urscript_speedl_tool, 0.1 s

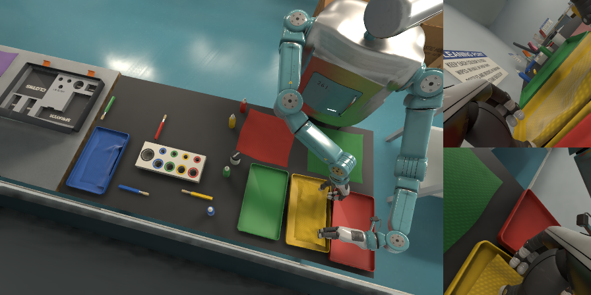R 455 956 198, -34 94 -7, 84 27 -46, 30, tips 15 25 125, 21 70 126, 4 69 125. L 420 957 28, -52 85 -4, 84 50 -18, 35, tips 14 -19 125, 21 -69 126, 4 -69 125. Base. Camera 1003, 1 92 38, 100 -2 0

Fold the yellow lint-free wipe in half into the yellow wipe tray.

speedl(in_tool([0.000, -0.042, -0.108, -0.16, 0.10, 0.00]), a=5) # right
rq_move(147) # right
set_thumb([0.000, -0.060, 0.000]) # right
set_index([0.000, 0.060, 0.000]) # right
set_middle([0.000, 0.050, 0.000]) # right
speedl(in_tool([0.009, -0.055, -0.107, -0.36, 0.02, 0.03]), a=5) # left
rq_move(124) # left
set_thumb([0.008, 0.045, -0.007]) # left
set_index([0.000, -0.050, 0.000]) # left
set_middle([0.000, -0.050, 0.000]) # left
set_base([0.000, 0.000, 0.00])
